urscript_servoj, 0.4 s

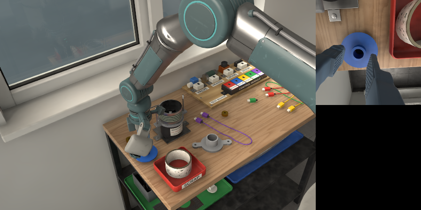R joints -12 62 81 0 38 -57, 655 131 57, -1 0 -100, -93 37 1, 43. Torso joints 258. Camera 25 460 783, 67 -42 -61, -58 -81 -8
servoj([-0.2066, 1.0781, 1.4069, 0.0027, 0.6606, -0.9870])
rq_move(133)
set_torso([0.258])

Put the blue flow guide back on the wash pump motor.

servoj([-0.2054, 1.1091, 1.3895, 0.0034, 0.6471, -0.9890])
